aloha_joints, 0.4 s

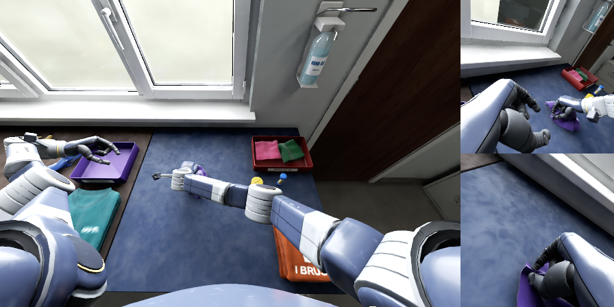R joints -38 47 -52 31 -3 -53 87, 491 215 20, 3 12 -99, 100 0 3, 0, tips 16 40 123, 17 56 124, 7 45 63, -10 43 56, -22 42 51. L joints 53 70 6 3 47 -110 -53, 462 456 232, -31 -78 -55, -93 37 0, 19, tips 15 -23 124, 15 -71 126, 6 -43 74, -10 -40 66, -21 -39 60. Torso joints 663. Base. Head 0 54. Camera 107 3 754, 58 0 -81, 0 -100 0
[0.922, 1.229, 0.113, 0.046, 0.817, -1.919, -0.926, 0.20, 0.015, -0.023, 0.124, 0.015, -0.071, 0.126, 0.006, -0.043, 0.074, -0.010, -0.040, 0.066, -0.021, -0.039, 0.060, -0.671, 0.826, -0.910, 0.546, -0.047, -0.922, 1.519, 0.00, 0.016, 0.040, 0.123, 0.017, 0.056, 0.124, 0.007, 0.045, 0.063, -0.010, 0.043, 0.056, -0.022, 0.042, 0.051, 0.663, 0.000, 0.000, 0.000, 0.000, 0.948]

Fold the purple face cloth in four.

[0.908, 1.154, 0.128, 0.180, 0.830, -1.961, -0.873, 0.20, 0.015, -0.023, 0.124, 0.015, -0.071, 0.126, 0.006, -0.043, 0.074, -0.010, -0.040, 0.066, -0.021, -0.039, 0.059, -0.628, 0.814, -0.907, 0.652, -0.046, -0.995, 1.482, 0.00, 0.021, 0.076, 0.101, 0.024, 0.020, 0.101, 0.007, 0.045, 0.063, -0.010, 0.044, 0.056, -0.021, 0.042, 0.051, 0.663, 0.000, 0.000, 0.000, 0.000, 0.948]
